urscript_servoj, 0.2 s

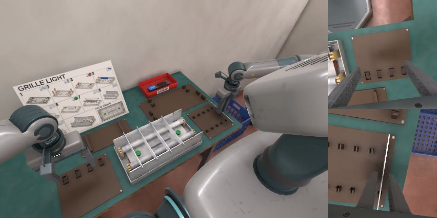R joints 101 75 -116 128 -97 76 -128, 435 -401 42, 0 0 -100, 3 -100 0, 22. L joints 128 70 -123 138 100 -82 -114, 395 344 166, 0 0 -100, -3 100 0, 100. Torso joints 609. Base. Camera 54 221 734, 57 -37 -73, -51 -86 3
servoj([1.7593, 1.3033, -2.0169, 2.2353, -1.7001, 1.3282, -2.2369]) # right
rq_move(211) # right
servoj([2.2274, 1.2172, -2.1547, 2.4167, 1.7452, -1.4374, -1.9888]) # left
rq_move(57) # left
set_torso([0.609])
set_base([0.000, 0.000, 0.0000])

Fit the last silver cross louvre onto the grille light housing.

servoj([1.7291, 1.2981, -2.0265, 2.2280, -1.7292, 1.3003, -2.2316]) # right
